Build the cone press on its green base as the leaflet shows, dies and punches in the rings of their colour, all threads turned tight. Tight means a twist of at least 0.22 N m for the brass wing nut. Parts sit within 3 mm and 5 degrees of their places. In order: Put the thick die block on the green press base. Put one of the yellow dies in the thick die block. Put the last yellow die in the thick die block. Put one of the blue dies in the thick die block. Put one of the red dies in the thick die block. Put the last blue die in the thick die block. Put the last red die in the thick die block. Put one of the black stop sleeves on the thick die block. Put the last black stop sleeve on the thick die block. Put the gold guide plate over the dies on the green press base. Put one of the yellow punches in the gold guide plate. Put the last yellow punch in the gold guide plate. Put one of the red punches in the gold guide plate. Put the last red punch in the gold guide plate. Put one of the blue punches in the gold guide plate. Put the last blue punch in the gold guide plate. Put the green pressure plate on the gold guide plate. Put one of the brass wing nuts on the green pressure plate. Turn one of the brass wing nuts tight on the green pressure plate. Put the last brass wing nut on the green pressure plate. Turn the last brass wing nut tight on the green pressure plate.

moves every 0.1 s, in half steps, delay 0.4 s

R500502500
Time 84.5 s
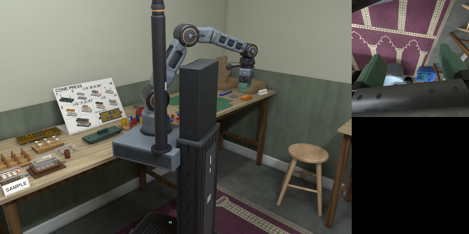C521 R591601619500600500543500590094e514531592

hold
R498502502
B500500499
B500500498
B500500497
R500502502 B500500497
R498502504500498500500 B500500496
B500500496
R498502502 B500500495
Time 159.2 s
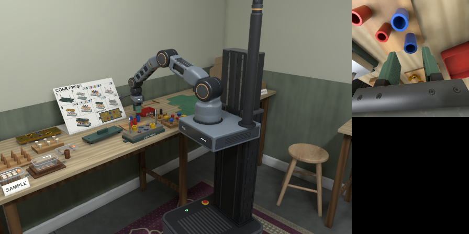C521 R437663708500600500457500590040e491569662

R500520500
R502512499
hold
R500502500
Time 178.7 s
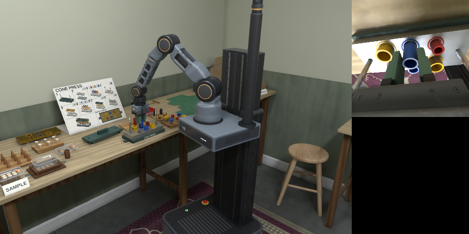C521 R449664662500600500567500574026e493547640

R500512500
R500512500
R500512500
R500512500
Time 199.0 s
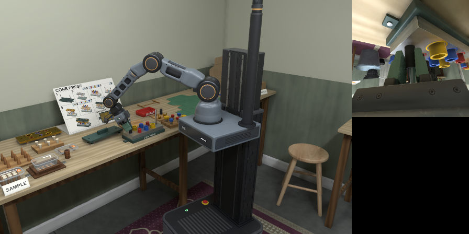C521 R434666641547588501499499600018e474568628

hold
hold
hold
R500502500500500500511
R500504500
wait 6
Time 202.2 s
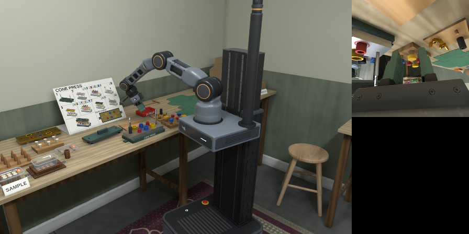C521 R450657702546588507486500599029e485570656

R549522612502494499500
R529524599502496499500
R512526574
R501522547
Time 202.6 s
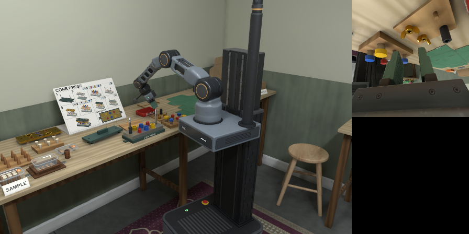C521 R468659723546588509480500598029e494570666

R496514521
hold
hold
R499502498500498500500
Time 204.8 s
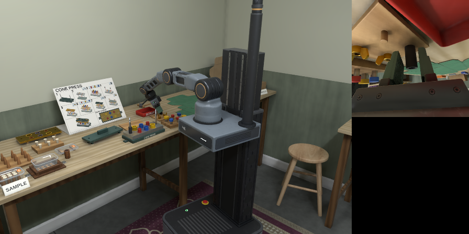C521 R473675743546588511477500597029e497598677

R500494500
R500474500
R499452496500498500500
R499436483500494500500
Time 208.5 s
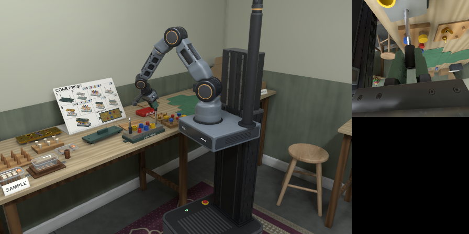C521 R470644675534588532432500573018e502537635

R500512500
R500514500
R500514500
R500514500
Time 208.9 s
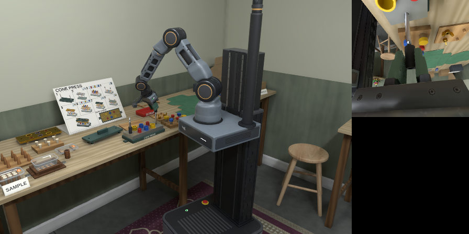C521 R470647675534588532432500573018e501538636

R500512500
hold
hold
hold
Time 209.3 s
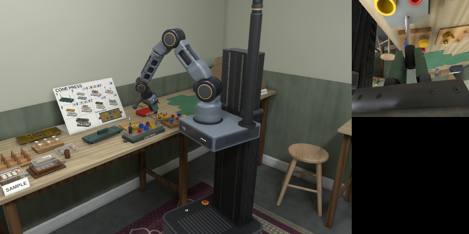C521 R470649675534588532432500573018e500539636

R500518500
R500532500
R500540500
R500540500
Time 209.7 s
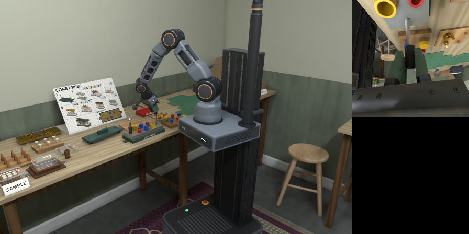C521 R470650675534588532432500573018e499540637

R500538500
R500540500
R501540502
R503538500
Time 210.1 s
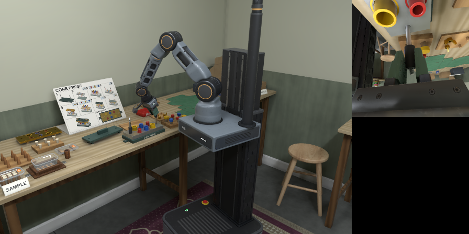C521 R470656675534588532432500573018e496543638

R503530500
R500522500
hold
hold
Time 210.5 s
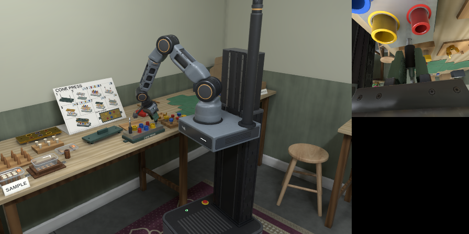C521 R469663675534588532432500573018e492547640

R500504500500500500540
R501504502500500500540
R501504502500500500540
R500504500500500500540
R499502498500500500540
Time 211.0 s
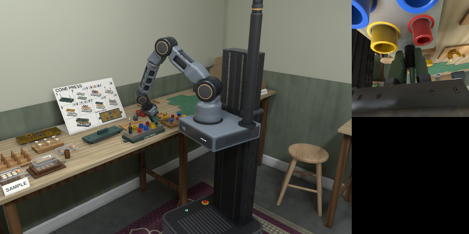C521 R470666675534588532432500573018e490550641

R500500500500500500540
R500500500500500500540
R500502500500500500537
hold
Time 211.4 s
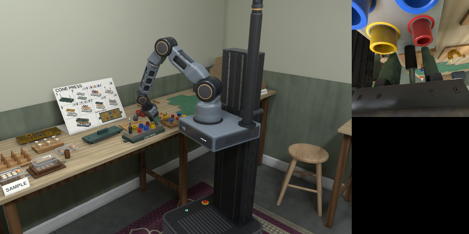C521 R470667675535588532432500574048e490550641

hold
hold
hold
hold
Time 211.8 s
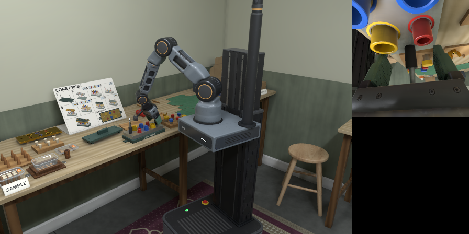C521 R470667675535588532432500574080e490550641

hold
R500496500
R500472500
R503448500501504502500
R516432501500524503500
R532430498496546505500
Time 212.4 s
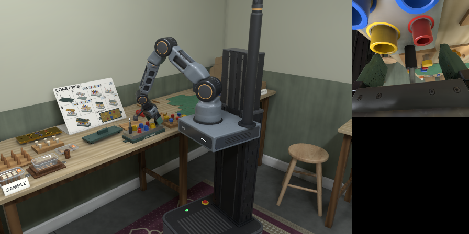C521 R470667675535588532432500573094e490550641

R548440500495566506500
R558452500496576505500
R562464502498580507500
R560472502498580507500
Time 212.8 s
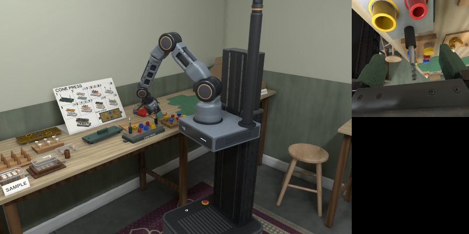C521 R472655675537589528441499581094e495544639

R557478502499580508500
R554482501501580507500
R554486501503580508500
R555488503503580508500
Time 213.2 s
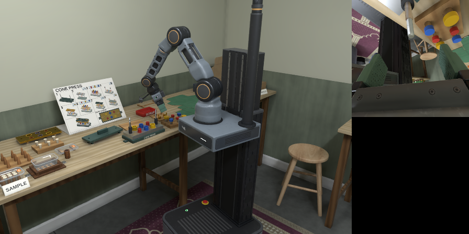C521 R484645675540591505491499600094e506537641

R554490504505580506500
R552490505504580505500
R553492507505580504500
R556492507506580505500
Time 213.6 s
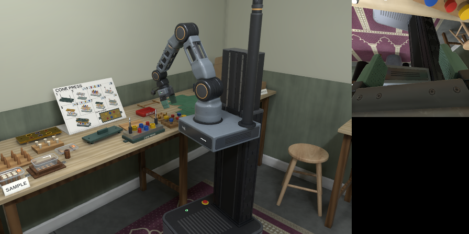C521 R495641675531594484547499588094e516533643

R560494509508578504500
R565494508508578501500
R569496510507576499500
R570500512507568499500
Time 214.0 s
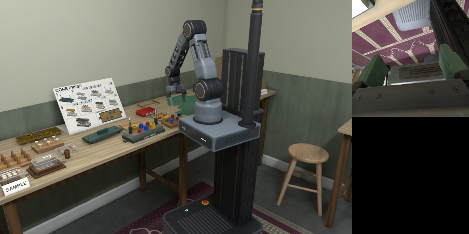C521 R506639676514595474588500547094e526529643

R563506509504552499500
R548510506503536498500
R525508503502518499500
hold
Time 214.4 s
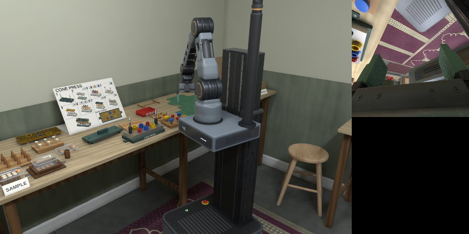C521 R520638678498597476600500493094e536526639

R500502500
hold
hold
B504500497
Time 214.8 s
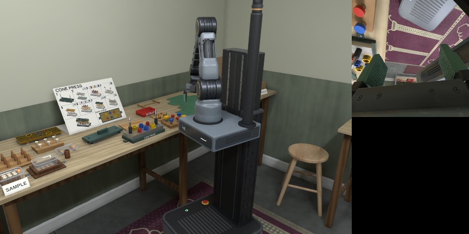C521 R528639680493597479596500471094e540525638

B512500493
B522500487
B531499481
B539499476
R500504500 B546499473
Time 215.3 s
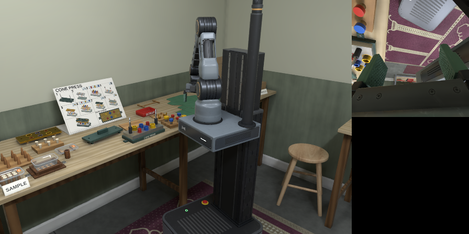C521 R528639679493597479596500471094e540525638

B553499470
R500502500 B559498465
B564498461
B568497460
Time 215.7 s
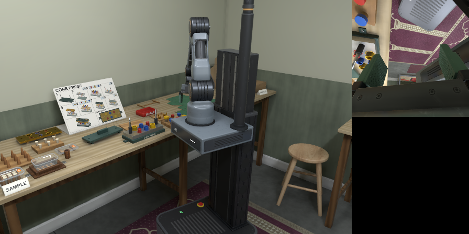C521 R519639674492597479594500465094e531525633

B571497459
B573497457
B574497459
B573497458
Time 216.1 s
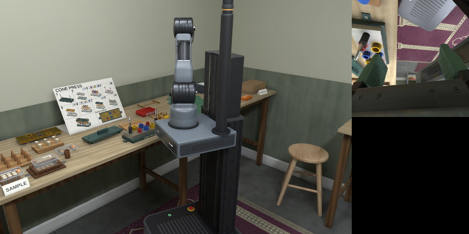C521 R503639665490597480590500456094e511525623

B571497459
B569497460
B565497462
B560498466
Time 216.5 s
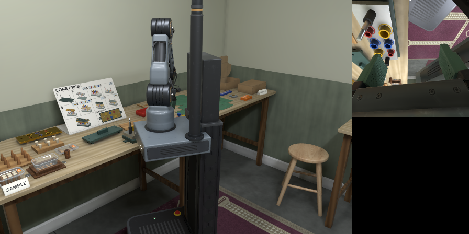C521 R479639656487597482583500444094e479525613

B553498470
B547499474
B539499477
B531499483
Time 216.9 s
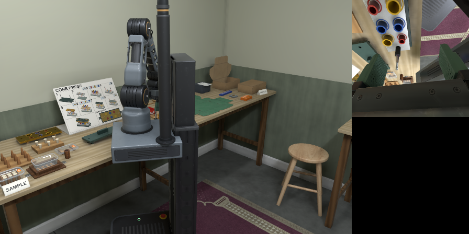C521 R462639652485597483577500436094e460525609

B522499486
B514499493
hold
hold
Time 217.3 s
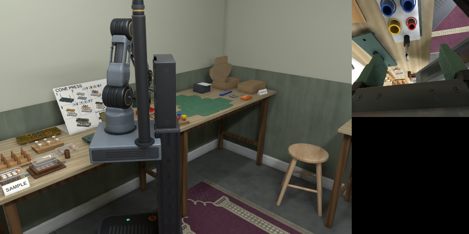C521 R448639649484597484572500430094e442525607

hold
hold
hold
R480496500 B500500500
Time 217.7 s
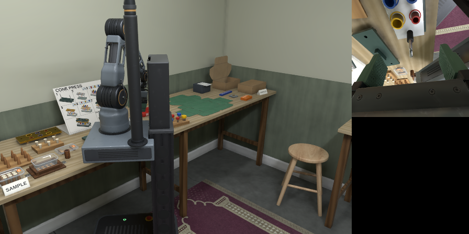C521 R445639649484597484570500429094e436525607

R454492500
R419490500501500498500
R394492502503500497500
R375496502503502497500
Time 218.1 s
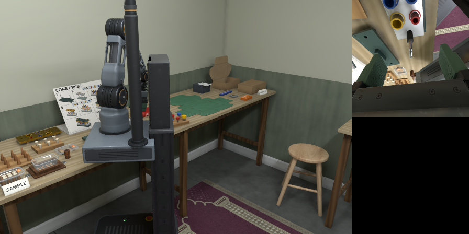C521 R445639649484597484570500429094e436525607

R366500502503502497500
R361502502503502499500
R361504502504502500500
R359508501505502498500
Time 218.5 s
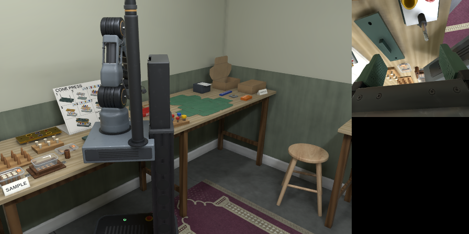C521 R427636649486598485571500429094e430524603

R359510501505502498500
R361512502503502497500
R361514502503502497500
R361516502504502495500
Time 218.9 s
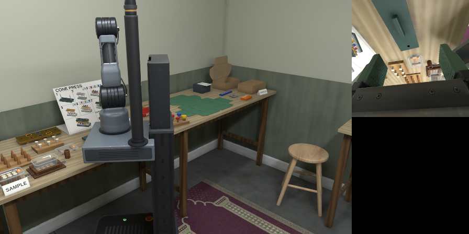C521 R399637649488599488569500428094e423524603

R361520502506502496500
R361524502505502498500
R361526502505502498500
R363530503503502497500
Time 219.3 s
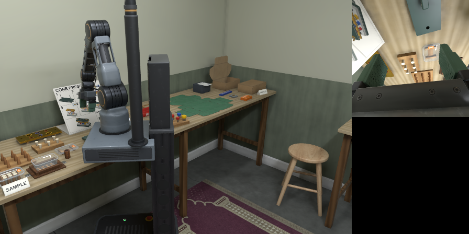C521 R367639649492599492569499427094e407529609

R366536502503502497500
R368542503506502496500
R368548503
R372560503503500497500
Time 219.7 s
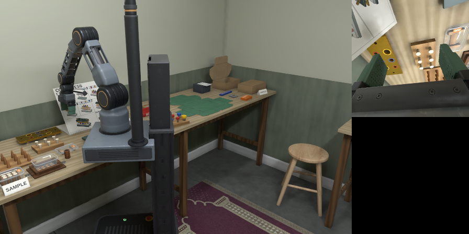C521 R342643649495600495568500426094e394535613

R383572503503500497500
R401586502
R422592503503502499500
R453582503
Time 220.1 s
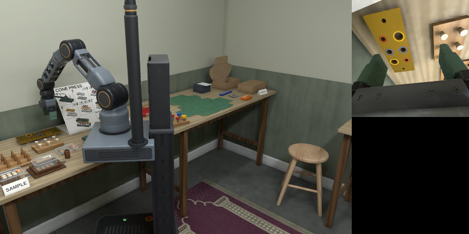C521 R315651649498600498567500426094e377550616

R479564504
R495536502
R497514501502500501500
hold
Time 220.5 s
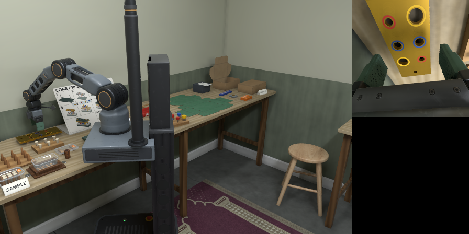C521 R295670649501600499566499425094e360578618

hold
R501504503
R505504502
R508506501
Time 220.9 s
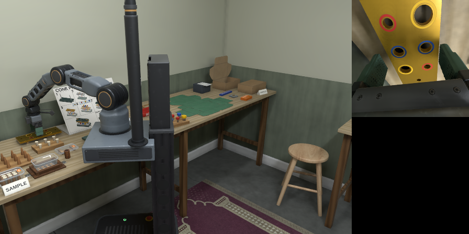C521 R294674649500600500566500425094e359582618

R510506502
R510508502500498500500
R505510502
R502512501
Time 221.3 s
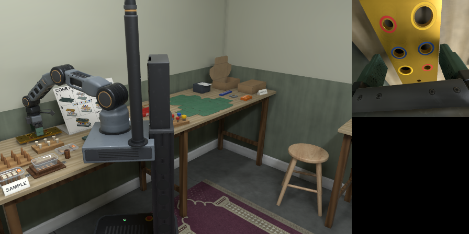C521 R295674650500600500566500425094e360581618

R500514500
R500514500
R500512500
R500512500
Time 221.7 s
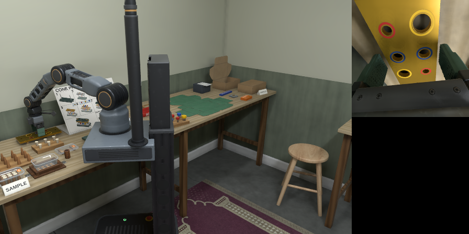C521 R296676650500600500567500426094e360581619

R500512500
R500514500
R500514500
R500512500
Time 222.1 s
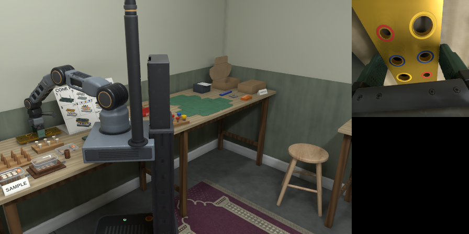C521 R296678650500600500567500426094e360583619

hold
hold
R500502500500500500460
R500502500500500500460
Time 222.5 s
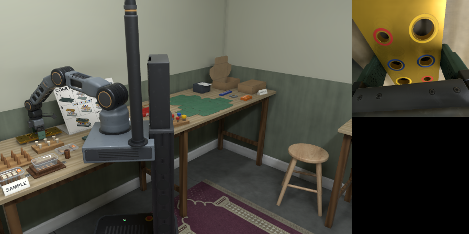C521 R297681650500600500567500426094e359584619

R500502500500500500460
hold
R500502500500500500460
R500502500500500500490
R500502500500500500490
R500490500500500500490
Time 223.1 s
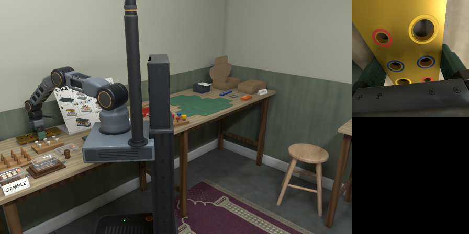C521 R297681650500600500567500426092e359585619

R500472500
R502448496
R507436490
R516426474
R529422454
R542424433
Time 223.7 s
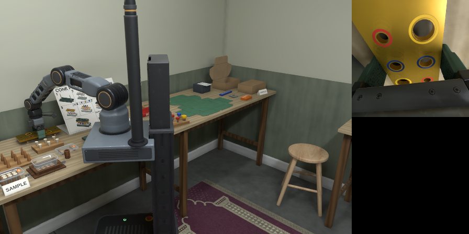C521 R297677650500600500567500426092e360583619

R554432423
R565442422
R573448423
R582454429500498500500
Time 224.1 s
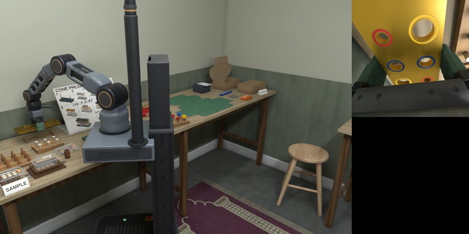C521 R302661641500600500567500426092e365562613

R587458436
R597462449
R605466465
R610470487
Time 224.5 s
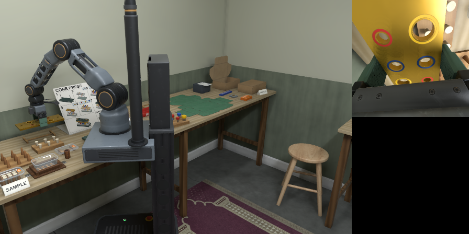C521 R315651627500600500567501426092e373548606

R613474506499498497500
R611480525
R609484541
R605488555
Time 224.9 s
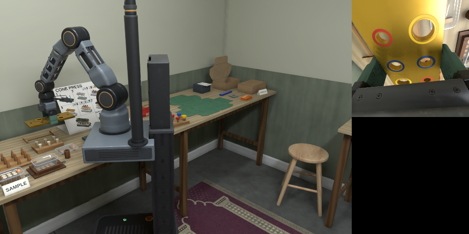C521 R338643618499600501568501426092e392531598

R601490564500498500500
R596494569
R592496573
R591498575
